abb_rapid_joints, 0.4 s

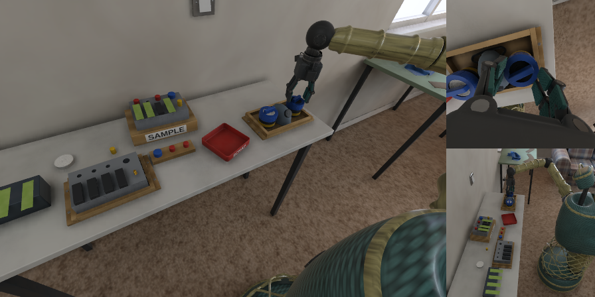R joints 131 61 59 108 109 89 72, 680 -365 96, 1 1 -100, -51 -86 -1, 61. Torso joints 421. Base. Camera 189 288 568, 58 -37 -73, -49 -87 5
MoveAbsJ [130.6,60.7,59.1,107.9,109.2,89.0,72.2], vmax, fine, tool0;
g_MoveTo 61.3;
Set_torso [421.4];
Set_base [0.0,0.0,0.0];

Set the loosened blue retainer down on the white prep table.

MoveAbsJ [133.2,59.9,55.6,107.8,110.6,87.6,114.3], vmax, fine, tool0;
g_MoveTo 9.2;
Set_torso [420.6];
